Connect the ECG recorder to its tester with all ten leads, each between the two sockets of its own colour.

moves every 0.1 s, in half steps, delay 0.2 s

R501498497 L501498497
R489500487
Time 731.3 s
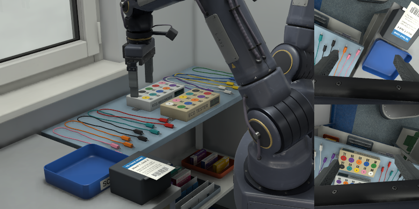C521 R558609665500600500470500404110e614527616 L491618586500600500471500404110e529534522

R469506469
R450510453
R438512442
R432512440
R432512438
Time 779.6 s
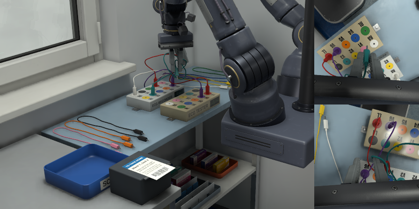C521 R524640720530594483465495406025e576553713 L516636678501600496402500480013e528534616

hold
R502498499
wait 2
L502498499
R502500499502500506500 L500498500504500500500
R502500499506500515500 L494500500514500503500
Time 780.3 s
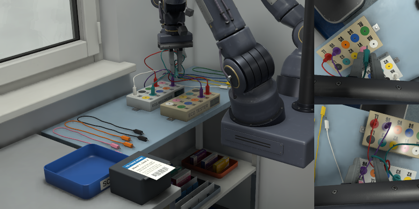C521 R524637719530594483465495406025e576552712 L516636678501600496402500480013e527534616

R500500500509498524500 L489502500523498504500
R497500499512496532500 L487504501528498506500
R497500499513494534500 L485504501533496507500
R498500501513492536500 L484502502533496509500
R498502501513492536500 L481502501533496509500
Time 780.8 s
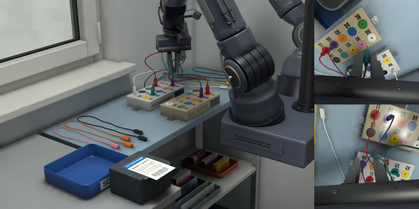C521 R523638720508599492469495405025e587543711 L513637679497599517402500478013e528532607

R498502501512490536500 L484502502533496509500
R498500501512490536500 L484502502533496507500
R498500501512490536500 L485500501531496508500
R497500499510490537500 L487500501526496507500
R497500499507490536500 L492498501519498506500
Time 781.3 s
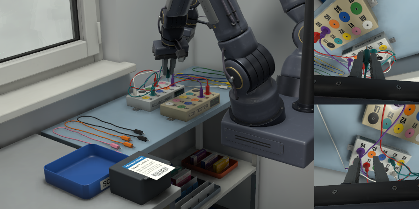C521 R522639720479598502478497403025e597537710 L509638679489590543403500475013e529531600

R496500501507490536500 L494498500512500504500
R496500501508492538500 L497498499507500502500
R497500499508492538500 L502498499503500501500
R497498499506494538500
R497500499506494538500
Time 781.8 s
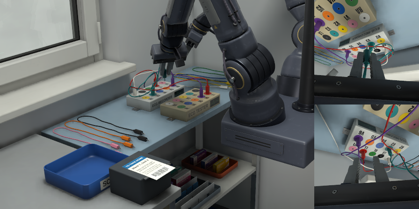C521 R521639720447585506487499401025e607534710 L507638680486583554404500474013e529531597

R498500501505496536500
R499500498504496533500
R499498498503498525500
R500496500502500516500
hold
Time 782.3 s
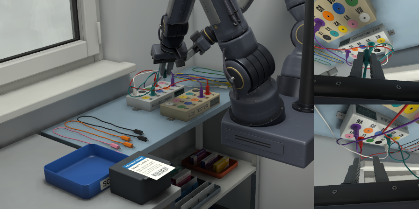C521 R520639720422562506492500400025e608536715 L507638680485583554404500474013e529531597

hold
hold
R501500497498500490500 L522490519500510500500
R502500499498502477500 L547482544500518500500
R506498500497502469500 L564484561500522500500
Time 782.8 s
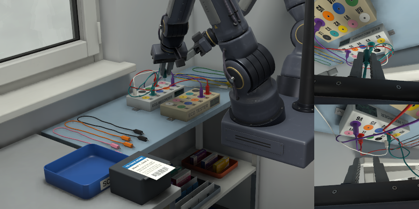C521 R520639720420560506492500400025e607537716 L507637680486583554403500475013e529531597

R509498501497502465500 L576492572503524501500
R512500504497504463500 L573516569503522501500
R514502503497504463500 L563544559502520499500
R521504505497506463500 L543570539502514499500
R527508509495508464500 L522582517
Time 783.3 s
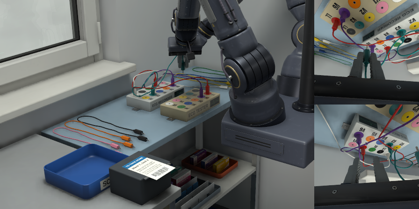C521 R523640721445583506489500401025e609534711 L526640699498583556400500497013e529533613

R532510511495508464500 L507572502500502500500
R537510512495506464500 L501554497
R540512515495508464500 L500530496
R545514517493508464500
R548516518493508464500
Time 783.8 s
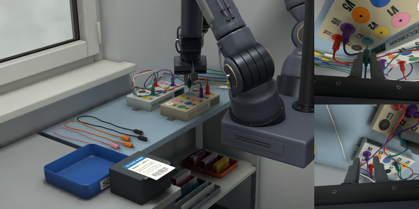C521 R531643725476597504482500402025e605535711 L529656701500582557400500500013e530539630

R550516519493510464500
R550518519493510464500
R550518519491510465500
R550520519491508465500
R548520520489508466500
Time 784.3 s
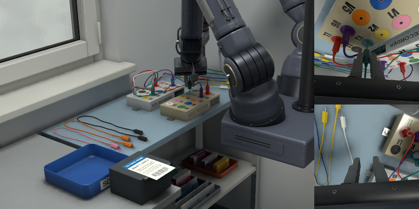C521 R543647730507600498474500403025e599539714 L529656701500582557400500500013e530539630

R548520520489508466500
R546520519489508466500
R541518517489508466500
R537520514488508464500
R532520511487508464500
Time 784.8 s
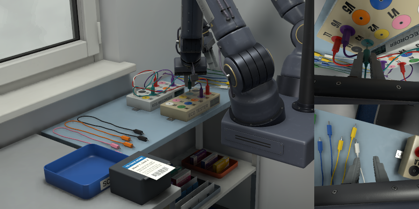C521 R555653735537592486467500406025e590547719 L529656701500582557400500500013e530539630

R528522511487506466500
R524522508487504466500
R517522506485504467500
R512522504485504467500
R509524501488502468500
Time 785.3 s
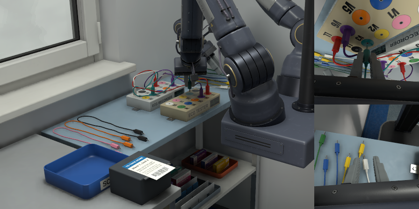C521 R563659739563573473461500408025e578562725 L529656701500582557400500500013e530539630

R504528499492500479500
R502528499496500489500
R502518499
hold
hold
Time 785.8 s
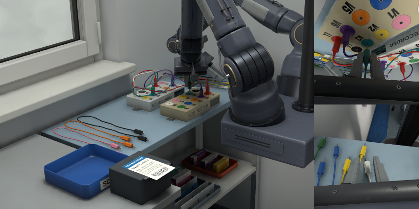C521 R564666739576556466459500409025e569579728 L529656701500582557400500500013e530539630

hold
R501500497500496500500 L500504500
R501502497500490500500 L500506500
R501506497500486500500 L500508500
R501510497500486500500 L502508499
R502518499500492500500 L502510499
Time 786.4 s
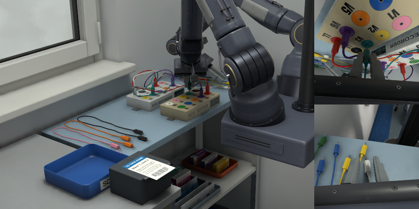C521 R564667739578556471465500406025e568580727 L529658701500582557400500500013e530540632

R502524499500496500500 L501512497
R502524499 L500518496
R501518497 L501520497498500501500
R499508498 L500522496496500501500
R500502500501500502475 L500526496494500500500
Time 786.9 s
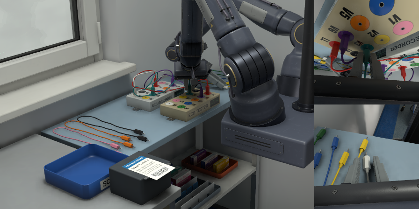C521 R564673739579555474469500405025e566584727 L529660701500582557400500500013e530541635

L500530496
L500526496
L502524495
L502522495494500500512
L500514496496500500500
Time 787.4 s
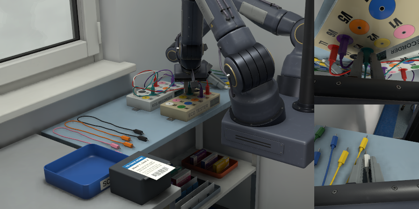C521 R564673739579556475469500405013e566584727 L529662702500582557400500500013e530542636

L501506497498500501500
L501504497
L502494499500500500500
hold
L502498499
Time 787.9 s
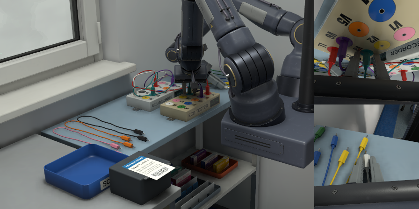C521 R564673739579556474469500405013e566584727 L529663701499582557400500500025e531543637

hold
hold
hold
R501468497502500506500 L501470491496500501500
R500436496504500511500 L500440483492500501500
R496418491506498521500 L499424475483498500500
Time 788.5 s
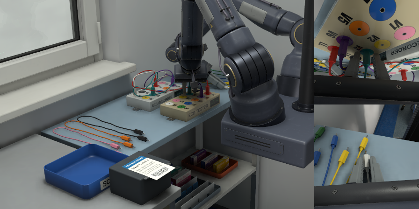C521 R564673739579556475469500405013e567581727 L529662701500583556400500499025e531541634

R492418486509494529500 L493426471470494499500
R486426480510492533500 L485436467465490498500
R477438472509490535500 L479448461467488498500
R469446463509488535500 L473460452467486498500
R461454455508488533500 L469470447467482498503
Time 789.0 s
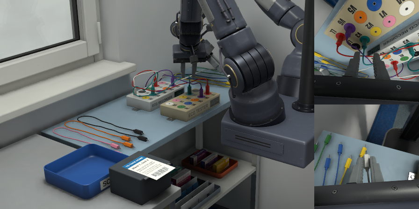C521 R562652736563576483474500403013e580555720 L526644694498593537400500494025e530533616

R454460447506486532500 L464480443468480495500
R448466443504484533500 L458486441470480494500
R442470437504484533500 L453492437470480494500
R439474429504484533500 L451496433471478492500
R436480426502482533500 L449502432473478491500
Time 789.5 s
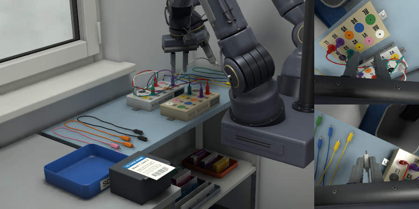C521 R549641723538592495487500401013e591541711 L516637680498600508403500477028e529533612

R434482427500482534500 L448504430473478491500
R434486427499482532500 L448508430472478489500
R436488426499482532500 L449510434472478489500
R438494427498484535500 L450512436474478488500
R441498435496484534500 L453514439474480488500
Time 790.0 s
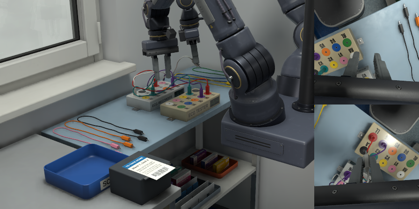C521 R531636703509600500504500400013e593536704 L502638661509598483409501457028e523536613

R447502439496484534500 L457520443474480487500
R451506444494486534500 L459526447475480484500
R459514449494486534500 L465530453476482481500
R465522460494488534500 L470534460476484481500
R475530469492490535500 L475542469473486480500
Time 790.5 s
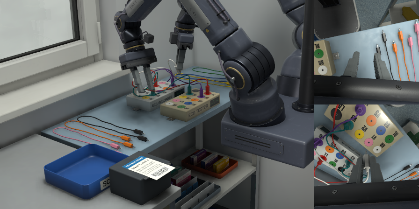C521 R517637687480598496517500401013e593536702 L490643647525590465418500442028e515543618

R483538477490492536500 L482552475473488478500
R490550485491496533500 L490560485474492478500
R496556491493498526500 L495562491478496483500
R502554493497498516500 L499558496488498490500
R501544497 L501546497
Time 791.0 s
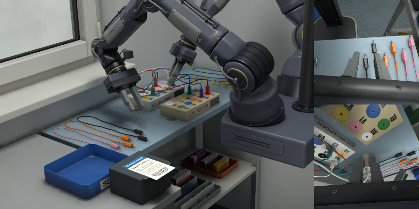C521 R510648679450585486526499403013e587538700 L484658639548570448426500432028e500567631

R502524499 L504524499500500500500
R502508499 L503508501
hold
L502498499
L502500499
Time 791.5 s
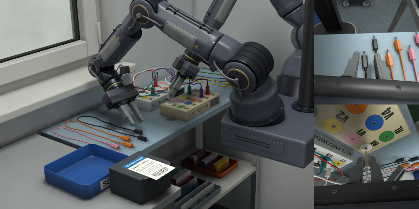C521 R510657679446583485526500404013e581541697 L484666639551567446427500432028e497573633

R502502499 L502508499
R502504499498500501500 L503518501
R502506499 L503522501
R503510501 L503522501
R503510501 L502520499
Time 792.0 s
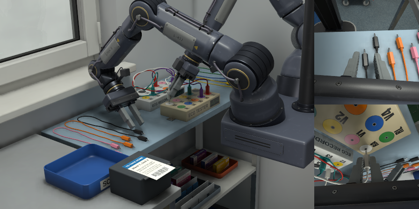C521 R510658679446583485526499404013e581541698 L484670639551567446427500432028e497575634

R502510499 L502514499
R502514499501500497500 L502506499
R504518500 L502502499501500502472
R504520500501500497500
R504526500500500496500
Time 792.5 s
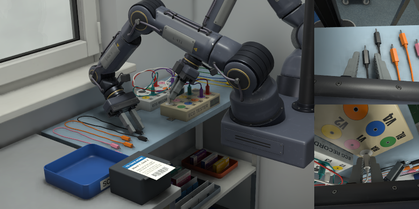C521 R510661679446583485526499404013e578543697 L484673639551567446427500432028e496578635

R504526500
R504524500
R505526502 L500498500
R505522502502502495512
R504514500500502496500
